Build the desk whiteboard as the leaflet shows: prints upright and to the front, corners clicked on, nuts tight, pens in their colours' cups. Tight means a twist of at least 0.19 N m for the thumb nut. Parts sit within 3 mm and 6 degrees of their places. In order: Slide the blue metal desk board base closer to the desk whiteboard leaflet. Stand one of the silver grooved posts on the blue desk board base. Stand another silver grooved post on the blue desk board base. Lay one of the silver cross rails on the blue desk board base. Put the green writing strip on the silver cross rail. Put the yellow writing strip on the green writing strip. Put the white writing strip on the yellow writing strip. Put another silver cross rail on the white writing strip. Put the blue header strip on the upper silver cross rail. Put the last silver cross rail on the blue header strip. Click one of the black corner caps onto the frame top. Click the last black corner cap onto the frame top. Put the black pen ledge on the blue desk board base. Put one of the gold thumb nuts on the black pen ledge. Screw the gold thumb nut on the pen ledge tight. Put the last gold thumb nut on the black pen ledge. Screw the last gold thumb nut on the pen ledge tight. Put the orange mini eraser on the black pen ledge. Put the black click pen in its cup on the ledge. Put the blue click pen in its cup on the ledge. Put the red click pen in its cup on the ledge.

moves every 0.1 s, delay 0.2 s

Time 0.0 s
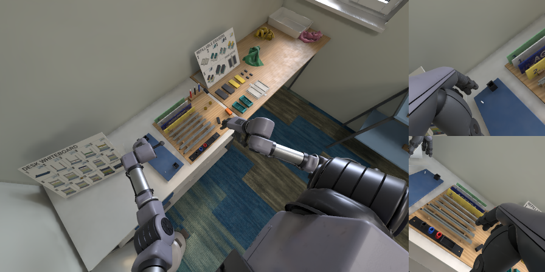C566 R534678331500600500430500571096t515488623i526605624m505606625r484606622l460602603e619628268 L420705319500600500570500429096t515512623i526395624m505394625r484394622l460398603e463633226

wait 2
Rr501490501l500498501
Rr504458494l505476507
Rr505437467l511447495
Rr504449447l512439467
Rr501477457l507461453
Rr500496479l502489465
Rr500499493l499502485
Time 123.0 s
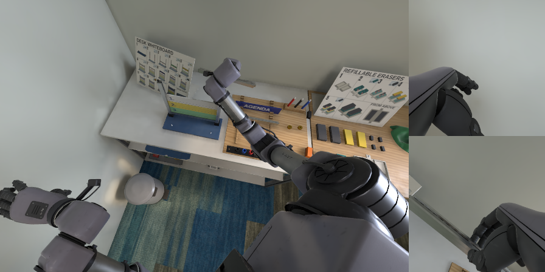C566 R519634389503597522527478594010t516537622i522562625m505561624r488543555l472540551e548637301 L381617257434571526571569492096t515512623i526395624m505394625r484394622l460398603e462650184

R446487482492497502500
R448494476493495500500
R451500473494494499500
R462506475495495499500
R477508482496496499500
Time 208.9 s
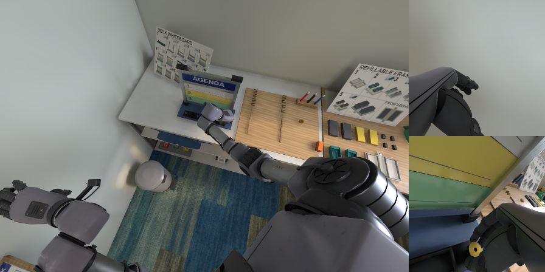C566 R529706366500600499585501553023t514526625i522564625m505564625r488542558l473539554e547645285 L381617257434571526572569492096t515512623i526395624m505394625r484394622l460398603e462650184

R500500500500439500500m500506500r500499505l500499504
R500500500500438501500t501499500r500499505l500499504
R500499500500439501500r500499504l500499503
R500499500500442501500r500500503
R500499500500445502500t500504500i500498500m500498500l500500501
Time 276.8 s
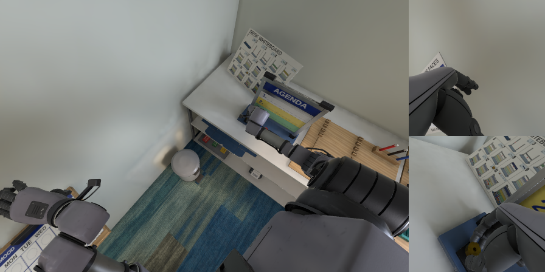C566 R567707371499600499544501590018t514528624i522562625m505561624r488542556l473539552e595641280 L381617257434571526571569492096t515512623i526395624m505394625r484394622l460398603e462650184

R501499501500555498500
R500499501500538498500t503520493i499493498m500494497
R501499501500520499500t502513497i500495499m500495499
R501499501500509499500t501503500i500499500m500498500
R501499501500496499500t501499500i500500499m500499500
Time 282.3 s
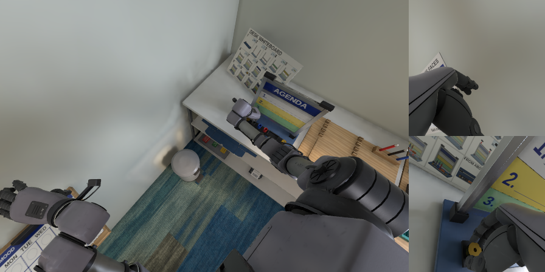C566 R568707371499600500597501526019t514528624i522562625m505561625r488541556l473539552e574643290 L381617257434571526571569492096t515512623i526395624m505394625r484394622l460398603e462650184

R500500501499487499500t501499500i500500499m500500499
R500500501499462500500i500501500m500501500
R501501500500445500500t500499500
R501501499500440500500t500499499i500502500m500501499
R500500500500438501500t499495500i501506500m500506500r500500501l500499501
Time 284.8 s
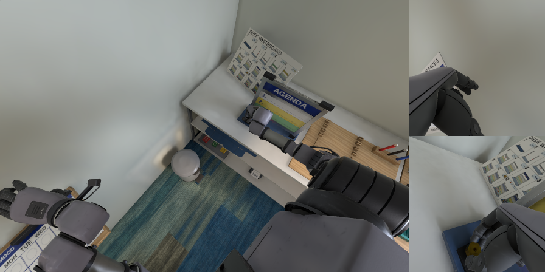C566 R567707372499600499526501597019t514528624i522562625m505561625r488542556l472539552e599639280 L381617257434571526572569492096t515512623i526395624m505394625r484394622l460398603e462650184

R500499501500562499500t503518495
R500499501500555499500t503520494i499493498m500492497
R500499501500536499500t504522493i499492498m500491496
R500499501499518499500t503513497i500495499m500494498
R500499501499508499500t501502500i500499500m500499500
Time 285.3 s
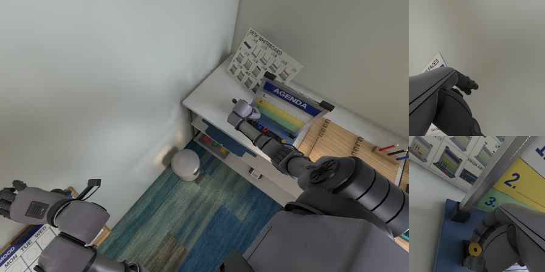C566 R567707372499600500596501527018t513529624i522562624m505562625r488543556l472540551e574643291 L381617257434571526571569492096t515512623i526395624m505394625r484394622l460398603e462650184

R500499501500494499500t500499500i500500499m500500499
R500500501500469500500t500499500i500501500m500500499
R500500501500449500500m500500499
R500500500500440500500t500499500i500502500m500501500
R500500499500439500500t500496499i500504500m500504500
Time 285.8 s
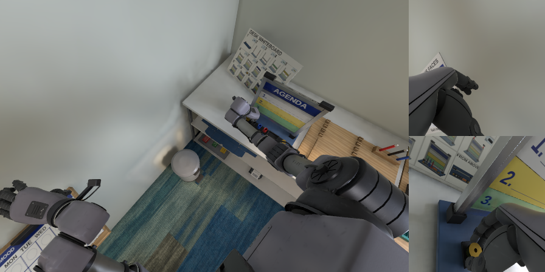C566 R567707372500600500593500536022t514526624i522563624m505563625r488543556l472540551e577643289 L381617257434571526572569492096t515512623i526395624m505394625r484394622l460398603e462650184

R500500499500438501500t501495499i501506500m500508500r500498504l500498503
R500500499500440501500t501502500i500499501m500498501r500497510l501497509
R500500499500444501500t501501501i500498501m500496501
R500500500500449502500t501500500m500496500
R500499500500463502500t500504500i500498500m500498499
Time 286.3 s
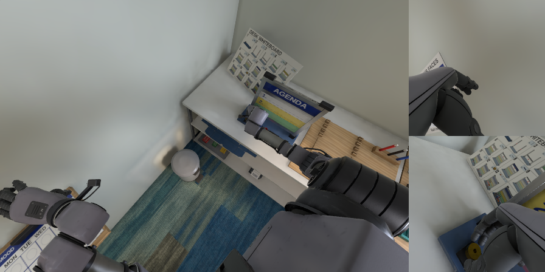C566 R567707372501600499511500599031t514522624i522567625m505568625r489541560l473538554e604636280 L381618257435571526572569492096t515512623i526395624m505394625r484394622l460398603e462650184

R501498501500478501500t501516496i499493498m500493497r500500499l500501499
R500500500500490501500t500501500i500498500m500498500r500500501l500501500
R500500500500498501500t501513497i499494498m500495498r500500499l500500499
R500500501500515500500t502525492i499488496m500491496r500500497l500500497
R500500500500532500500t503532488i499485494m500488494r500500497
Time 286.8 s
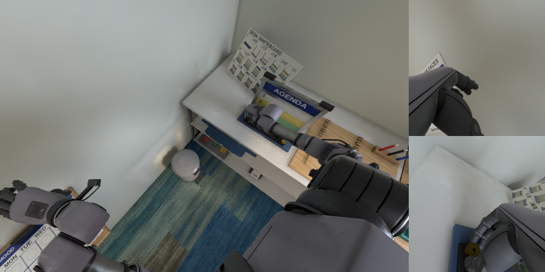C566 R567707372500600500455500589021t515526624i522563625m505561625r489540565l473538559e614626284 L381617257434571526572569492096t515512623i526395624m505394625r484394622l460398603e462650184

R499500501500543500500t503530489r500500497
R499500501500552500500t505528489i499484494m500488495r500500497l500500498
R499500501500559500500t505526491i499486496m500489496l500500498
R500500502501562500500t505524492i499487496m500490496r500500497l500500498
R499500502501561499500t505521493i499489496m500492497r500501497l500501498
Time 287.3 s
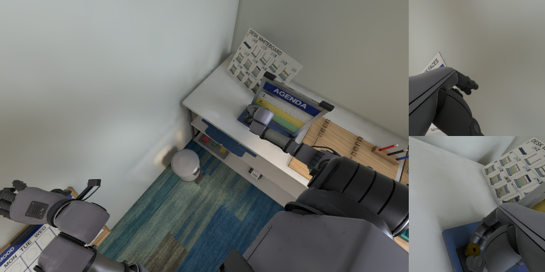C566 R567707372500600499511501599017t513528624i522561625m505560624r489540561l473538556e605635280 L381618257434571526572569492096t515512623i526395624m505394625r484394622l460398603e462650184

R499500501500561499500t505518495i499491497m500494498l500501498
R499500501500556499500t505515496i499493498m500496499r500501498l500501498
R498500501500539499500t505513497i499494498m500497499r500501499l500501498
R498500501500521500500t503509498i500496499m500497499
R499500501499510500500t500502499i500499499m500498499l500500501
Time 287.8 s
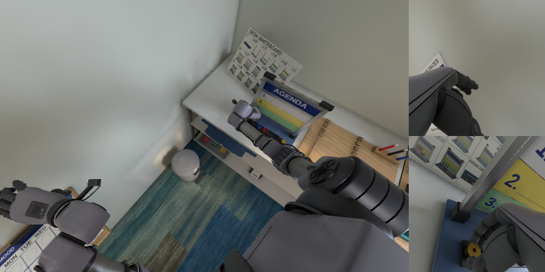C566 R568707371500600500596500529019t513527624i522561625m505560625r488541557l473539552e574643290 L381617257434571526571569492096t515512623i526395624m505394625r484394622l460398603e462650184

R499500501499498500500t499499500i500500499m500499499r500499501
R499500501500474500500t499499500i500501500
R499500501500451500500m500499499
R499501500500441500500t500499500i500501500m500500499
R499500500500440501500t500497500i500503500m500502500
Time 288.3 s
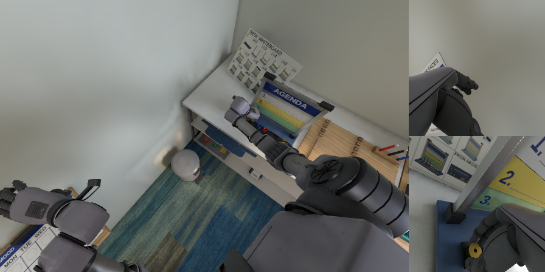C566 R567707372500600500591500542022t513525624i522562625m505562625r488541557l472539553e581644286 L381617257434571526572569492096t515512623i526395624m505394625r484394622l460398603e462650184

R499500500500439501500t501494500i501508500m500509500r500500503l500499502
R500500500500441501500t502503500i500499500m500502501r500499509l500498507
R500500499500443501500t502506500m500501500
R500499500500448502500i500496500m500501500r500500505
R500499501500459502500t500502500m500499500
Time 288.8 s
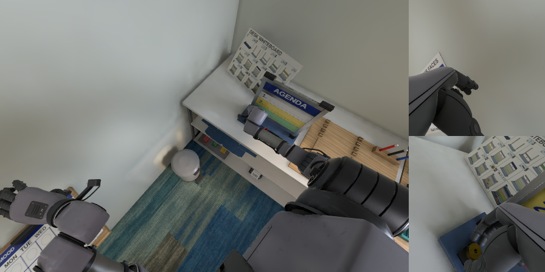C566 R567707372501600499505501600028t514523624i522566625m505567625r489540563l473538557e608633280 L381617257435571526572569492096t515512623i526395624m505394625r484394622l460398603e462650184

R501498502501476501500t501516496i500494498m500492498r500501498l500500499
R501499501500489501500t503531488i499487495m500485494r500500497l500500497
Rt504539482i499483493m500483492r500500497
R501499502500512500500t503535485m500487494r500500497l500500497
R500499503500530500500m500486494r500500497l500500498
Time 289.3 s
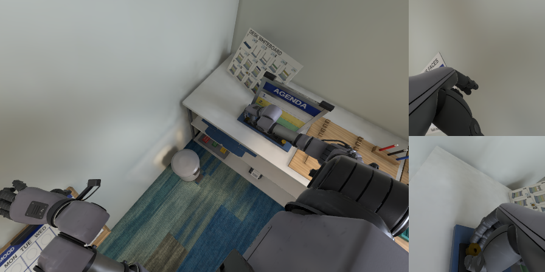C566 R567707371500600500454500589018t516529624i522561624m505562623r489540564l473537558e614626284 L381617257434571526572569492096t515512623i526395624m505394625r484394622l460398603e462650184

R500500503500542500500t503531487i499484494m500487495r500500497l500500498
R501500503500549500500t503528489i499487496m500489496r500500497l500500498
R502500503500558500500t504525491i499489497m500491497r500501497l500501498
R502500502500562499500t503522492i499491497m500492497r500501497l500501498
R502500502500563499500t503519494i499492498m500494498l500501498
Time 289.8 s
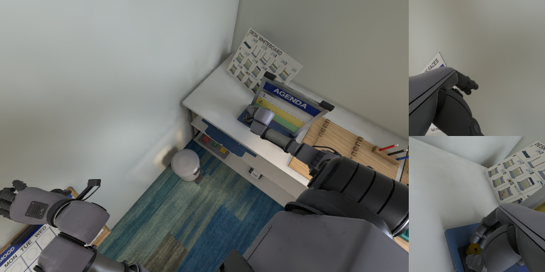C566 R567707371500600499506501600017t514529624i522561624m505562624r489540560l473537555e606634280 L381617257434571526572569492096t515512623i526395624m505394625r484394622l460398603e462650184

R502500501500561499500t503517495i499493498m500495498r500501498l500501498
R501500501500559498500t503516496i500494498
R500499500499544498500t503515496m500496498r500502499l500501499
R500499500499525499500t503512497i500496499m500497499r500501500
R501500500499511500500t501504499i500498499m500498499
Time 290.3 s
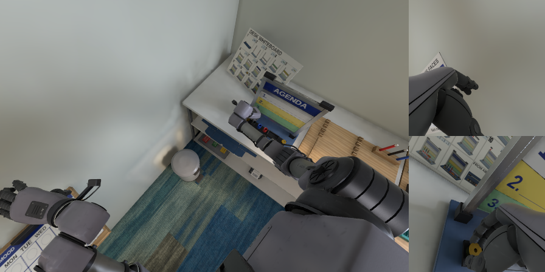C566 R567707372500600500595500531018t514529624i522561625m505563624r488542556l472539551e574643290 L381617257434571526571569492096t515512623i526395624m505394625r484394622l460398603e462650184

R500500500500501500500t500499500i500499500m500499500r500499500l500499500
R500500501500479500500t500499500i500499500m500499500r500499500
R500500500500455500500t500499500i500501500m500501500
R500500499500443500500t500499500
R500500499500439500500t500497500i500503500m500503500
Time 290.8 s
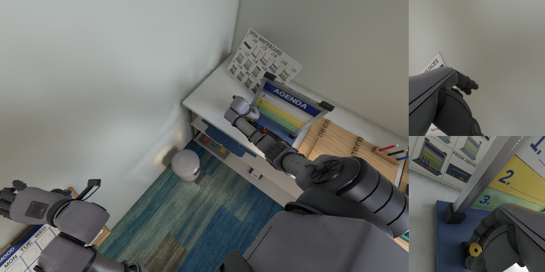C566 R567707372500600500593500537021t515527624i522562625m505564625r488542556l473539551e580644287 L381617257434571526572569492096t515512623i526395624m505394625r484394622l460398603e462650184

R500500500500438500500t500495499i501507500m500506500r500499503l500500502
R500500500500439501500t500501500i500500501m500500501r500498510l500499508
R500500499500442501500t500501500i500497500m500496500
R500499499500446502500t500501500m500496500
R500499500500457502500t500502500i500498500m500499500l500500502
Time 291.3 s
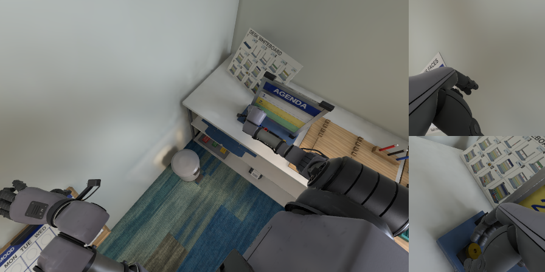C566 R567707372501600499508501600028t515524624i522566626m505567625r489540562l473538556e607634280 L381617257434571526572569492096t515512623i526395624m505394625r484394622l460398603e462650184

R500499501500473501500t501516496i499493498m500495498r500500499l500500499
R500499501500487501500t503531490i499486495m500488495r500500497l500500497
R500500500500494501500t505539483i498481492m500483492
Rt505536485m500487494r500500497l500500498
Rt505533486m500487494r500500497l500500498
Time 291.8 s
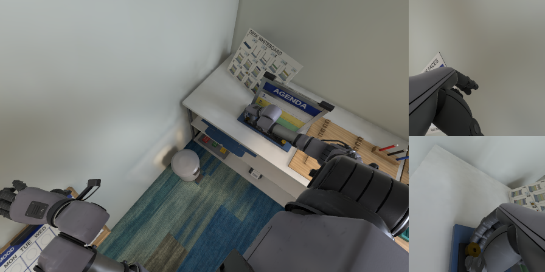C566 R567707371500600500455500589018t514528624i522562625m505561624r489540564l473538557e614626284 L381617257434571526572569492096t515512623i526395624m505394625r484394622l460398603e462650184

Rt504530488i499483494m500489495l500500498
Rt503526491i499486495m500491496r500500497l500500498
Rt503522493i499488496m500493497r500501497l500501498
R500499502500510500500t503518495i499490497m500495498l500501498
R500500502500527500500t502515496i499492498m500496499r500501498l500501498
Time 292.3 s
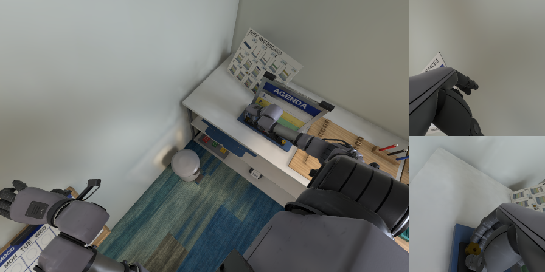C566 R567707371500600500454500589018t514529624i522562625m505561624r489540559l473538554e614626284 L381617257434571526572569492096t515512623i526395624m505394625r484394622l460398603e462650184

R499500501500540500500t502514496m500497499r500501498
R500500501500548500500l500501499
R500500502501555500500t502513497r500501499l500501499
R500500502501560499500t502514496r500501499
R500500501500561499500t503515496l500501499
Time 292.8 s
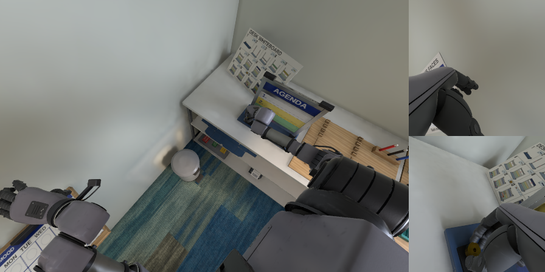C566 R567707372500600499503501600019t514528624i522562626m505561624r488542556l473539552e607634280 L381617257434571526572569492096t515512623i526395624m505394625r484394622l460398603e462650184

R500500501500561499500
R500500501500562499500t504517495i499492497m500496498
R499499501500549499500
R499499501500528499500t503515496
R500499501500513499500t502506499i500496499m500497499
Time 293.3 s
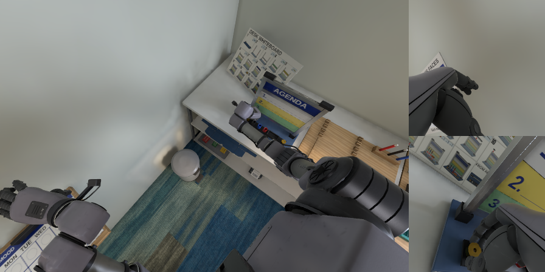C566 R567707372499600500594501534019t514528624i522561625m505562624r488543555l472540551e575643290 L381617257434571526571569492096t515512623i526395624m505394625r484394622l460398603e462650184

Rt500499500i500499500m500499500
R499500501499484500500t500499500i500501500m500500499
R499500501499459500500t500499500m500501500
R500501500500444500500t500499500i500501500
R500500500500440500500t500498500i500502500m500501500
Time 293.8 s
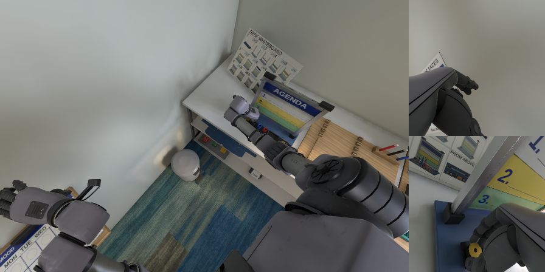C566 R567707372500600500594500534022t514526624i522562625m505563624r488543555l472540551e578644287 L381617257434571526572569492096t515512623i526395624m505394625r484394622l460398603e462650184

R500499500500438501500t500494500i501506500m500506500r500499502l500499501
R500499500500439501500t501501500i500502500m500501501r500497510l501497509
R500500499500442501500t501506500i500497500m500497501r500498510
R499500500500447502500t501506500m500496501
R500499500500455502500t501503500m500497500
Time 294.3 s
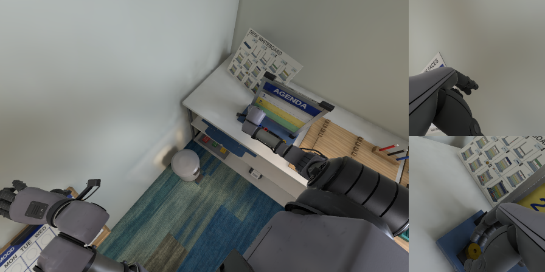C566 R567707372502600499512501599028t514523624i522566625m505566625r489540561l473538555e606634280 L381618257435571526572569492096t515512623i526395624m505394625r484394622l460398603e462650184

R501498501501470502500t501507499i500498499m500498499
R501499501500484501500t501517495i499493497m500494496r500500498l500500498
R500500501t502527491i499489496m500490495r500500497
R500500502500505501500t502524491l500500497
R500499502500522501500t502526491i499487496m500489496r500500497
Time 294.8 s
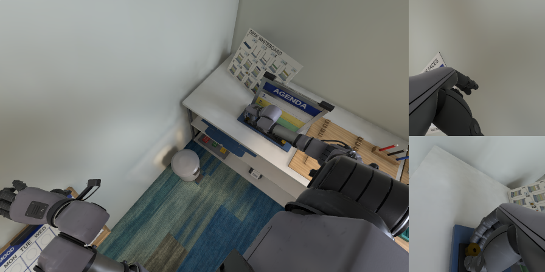C566 R567707371501600500455500589018t516528624i522562625m505561624r489540565l473537558e614626284 L381617257434571526572569492096t515512623i526395624m505394625r484394622l460398603e462650184

R500499502500537500500i499488496m500490496r500500497l500500498
R500500502500547500500t502524492l500500498
R501500502500555500500t502522493i499490497m500492497r500500497l500500498
R501500502500560499500t502520494i499491497m500493497l500500498
R501500502500562499500t502518495i499492498m500494498r500501497l500501498
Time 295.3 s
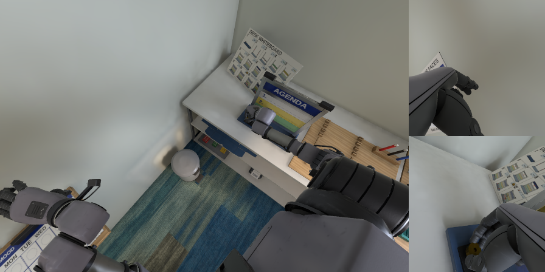C566 R567707371500600499499501600017t515529624i522561625m505561624r489541560l473537555e608633280 L381617257434571526572569492096t515512623i526395624m505394625r484394622l460398603e462650184

R501500501500563499500t503517495i499493498l500501498
R501500501500563499500t503516495i500494498m500495498r500501498
R500499500500552499500t503515496i500495498r500501499l500501499
R500499500500533498500t503514496m500496498r500501499l500501499
R500500500500515499500t502507499i500497499m500497499
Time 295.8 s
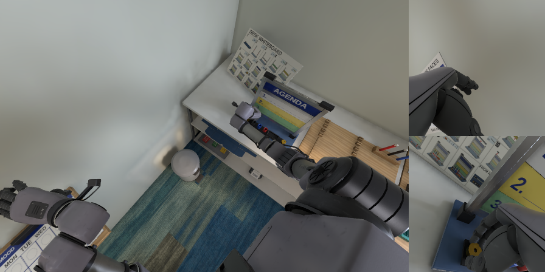C566 R567707372499600500593501537018t514528624i522561625m505562625r488542557l473538552e576643289 L381617257434571526571569492096t515512623i526395624m505394625r484394622l460398603e462650184

R500500501500507499500t500499500i500499500m500499500r500499501l500499501
R500499501499489500500i500499500m500499500r500499501l500499501
R499500501499464500500t500499500i500501500m500501500
R500500500500446500500t500499500
R500500499500440500500t500499500i500501500m500501499
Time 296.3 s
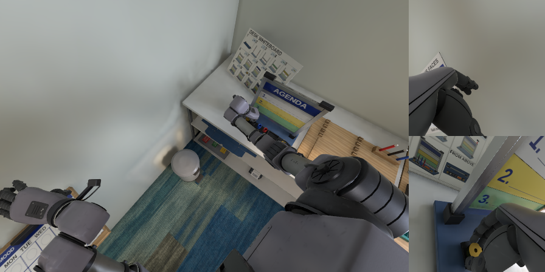C566 R567707372500600500595500531021t514526624i522562625m505563625r488541557l473538552e577643288 L381617257434571526572569492096t515512623i526395624m505394625r484394622l460398603e462650184

R500500500500438501500t500495500i500505500m500505500
R500500500500439501500t501494499i501508500m500507500r500499504l500499503
R500500500500441501500t501506500i500498500m500497501r500499509l500499507
R500500499500445502500t501507500i500496500m500496500
R500499500500451502500t500506500i500496500m500496500
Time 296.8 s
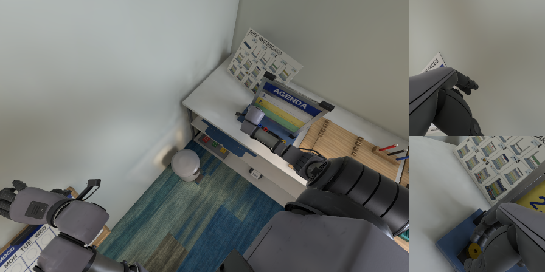C566 R567707372501600499517501599032t515521624i522568625m505569625r488541559l473538554e605635280 L381617257435571526572569492096t515512623i526395624m505394625r484394622l460398603e462650184

R500498501501467502500i500501500
R500498501501483501500t501514496i500495498m500495498r500500499l500501499
R500500501500493501500t502527491i499489496m500489495r500500497l500500497
R501500502499501501500t503535485i499485494m500485493
R500499502499519500500t503533486i499486495r500500497l500500498
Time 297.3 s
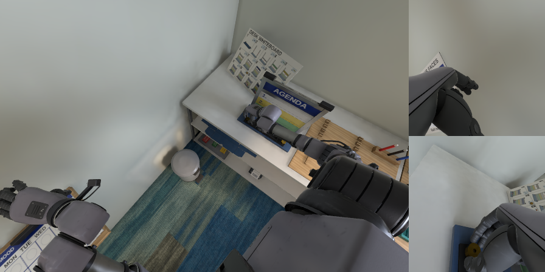C566 R567707371501600500455500589020t516528624i522562624m505562624r489540565l473538559e614626284 L381617257434571526572569492096t515512623i526395624m505394625r484394622l460398603e462650184

R500499502500535500500i499486495r500500497l500500498
R500499503500545500500t503531488m500487495l500500498
R501499503500554500500t504528489i499488496m500488495r500500497l500500498
R501499503501560500500t504525491i499490497m500489496l500501498
R502499502501562499500t503522492i499492497m500491496r500501497l500501498
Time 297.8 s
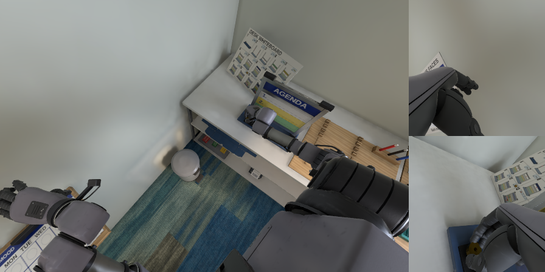C566 R567707371500600499505501600017t514529624i522561624m505561624r489541560l473537555e604636280 L381617257434571526572569492096t515512623i526395624m505394625r484394622l460398603e462650184

R501499502500561499500t503520494i499493498m500492497l500501498
R501499502500562499500t503518494i499494498m500493497r500501498l500501498
R501499501500554499500t503517495r500501498
R500499500500537499500i500495499m500494498l500501499
R500499501499519499500t502510497i500497499m500496498r500501500
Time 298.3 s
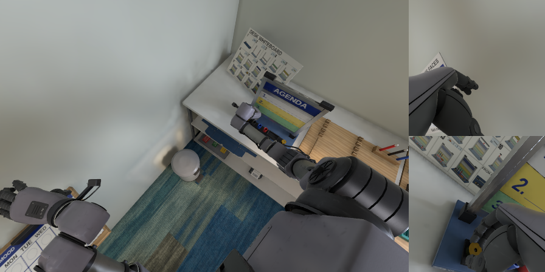C566 R567707372499600500591501542018t514529624i522561624m505562624r488542557l473539552e577643289 L381617257434571526571569492096t515512623i526395624m505394625r484394622l460398603e462650184

R500499501499508499500t500502500i500499500m500499500r500500501
R500499501500495499500t500499500i500500499m500500499r500499501l500499501
R500500501500470500500t500499500m500500499
R500500500500449500500t500499500i500501500m500500499
R501500499500441500500m500501500
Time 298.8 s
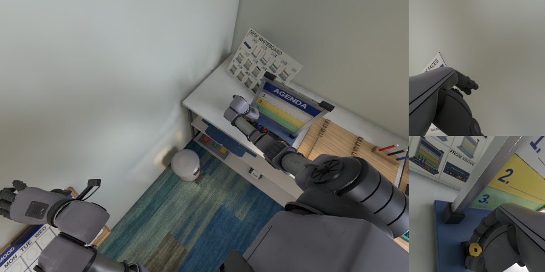C566 R567707372500600500596500527021t514527624i522562624m505564625r488542557l472539552e576643289 L381617257434571526572569492096t515512623i526395624m505394625r484394622l460398603e462650184

R501500499500438500500t500497500i500504501m500504501
R500500500500438501500t500495500i501506501m500507501r500499504l500499503
R500500500500440501500t501501500i500500501m500499501r500499509l500499507
R500499500500445502500i500497500m500496500
R499499500500451502500t500502500i500495500m500495500
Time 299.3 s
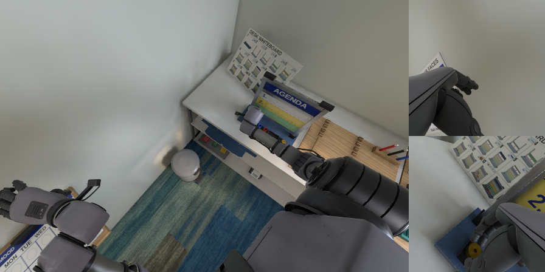C566 R567707372501600499520500598030t515523624i522567625m505569625r488541559l473538554e604636280 L381617257434571526572569492096t515512623i526395624m505394625r484394622l460398603e462650184

R500499500500464502500t500504499i500498499m500499499
R501499500500478501500t501516496i500494498m500495498r500500499l500500499
R501499501500490501500t502529490i499488496m500489495r500500497l500500497
R500499501500497501500t504539483i499482493m500483492
R500499502500499500500m500486493r500500497l500500498
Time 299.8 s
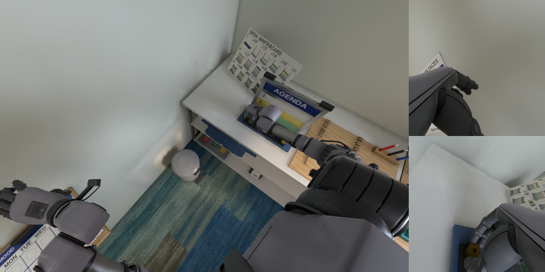C566 R567707371501600500455500589020t516527624i522562625m505562624r489540565l473538558e614626284 L381617257434571526572569492096t515512623i526395624m505394625r484394622l460398603e462650184

Rt504536484i499482493m500486493r500500497l500500498
Rt504532487i499483494m500487494l500500498
Rt504529489i499485495m500489495r500500497l500500498
R500499502500503501500t503524491i499489496m500491496l500501498
R500499502500517501500t503521493i499491497m500493497r500501497l500501498
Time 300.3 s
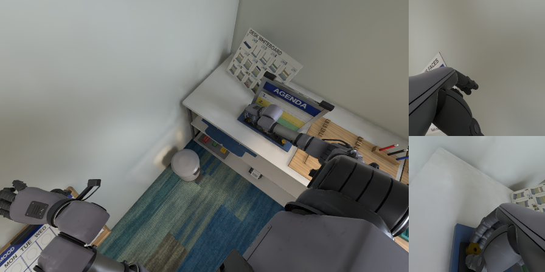C566 R567707371500600500453500588017t515529624i522561625m505561624r489541560l473538555e614626284 L381617257434571526572569492096t515512623i526395624m505394625r484394622l460398603e462650184

R500500502500533500500t502519494i499492497m500494498l500501498
R500500502500544500500t502517495m500495498r500501498l500501498
R500500503500552500500r500501498
R501500502500559500500r500501499l500501499
R501499502500561499500t502520494i499491497m500494498r500501499
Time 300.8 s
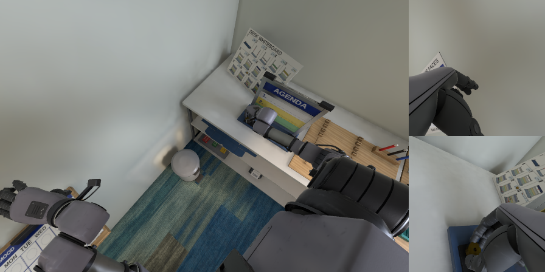C566 R567707371500600500501500600019t515528624i522562625m505561624r488542557l472539551e605635280 L381617257434571526572569492096t515512623i526395624m505394625r484394622l460398603e462650184

R501500502500563499500t502521493
R501500501500562499500t503522493i499490497m500493497
R501499500500557498500m500492497
R500499500500540498500t504522493
R500499500499521499500t502516496i499493498m500494498
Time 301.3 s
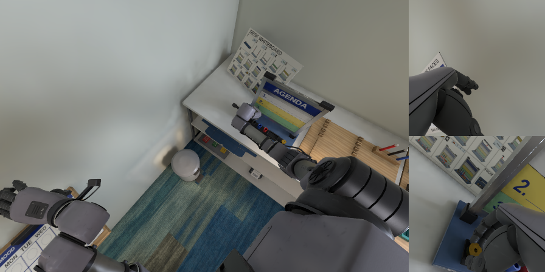C566 R567707372499600500590501544018t515528624i522561624m505562624r488543555l472540551e577643288 L381617257434571526571569492096t515512623i526395624m505394625r484394622l460398603e462650184

R501500499499509500500t500504499i500498499m500497499
R500500500500499500500t500499500i500500499m500500499
R500500500500478500500t500499500i500501500
R500500500500458500500t501506499m500499500r500497510l501498508
R500500499500449500500t501516496i500495499m500493498r500498508l501498507
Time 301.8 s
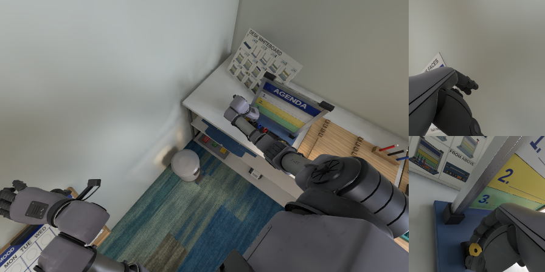C566 R567707372500600500597500523021t514527624i522562624m505564625r488543555l472540551e575643290 L381617257434571526572569492096t515512623i526395624m505394625r484394622l460398603e462650184

R500500499500451500500t502528491i499489497m500488496r500499504l500499503
R501500500500466500500t502533487i499485495m500485494r500501497l500500498
R501499501501481500500t502530488i499487495m500486494r500500497
R501499501501491501500t501528490i499488496m500488495r500500497l500500498
R502500501500502501500t501525491i499490496m500489495r500501497l500501498
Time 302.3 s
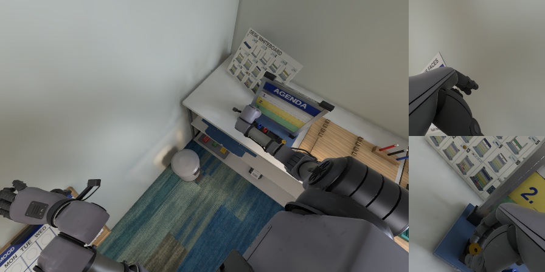C566 R567707372500600499555500583017t516530624i522561625m505562625r488541561l473538555e593641280 L381617257434571526572569492096t515512623i526395624m505394625r484394622l460398603e462650184

R502500501500523500500t501522492i499492497m500491496l500501498
R502500501500543500500t501519494i500494498m500492497r500501498l500501498
R502500501500552500500t501517495i500495499m500494498r500501498l500501498
R502500500500549499500t501515496i500496499
R501500499499535499500l500501499
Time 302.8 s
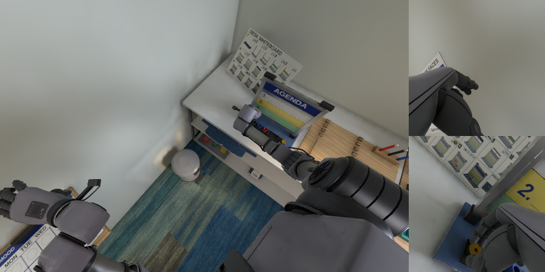C566 R567707372499600500581501558018t514529624i522561625m505563625r488542557l473539552e581643286 L381617257434571526571569492096t515512623i526395624m505394625r484394622l460398603e462650184

R501500499499520499500t502510497i500497499m500495498
R501500499500509499500t501503500i500499500m500498500
R501500499500498499500t501500500i500501500m500500499l500499501
R501500499500475500500t501500500m500501500
R501500499500458500500t501500500i500501500
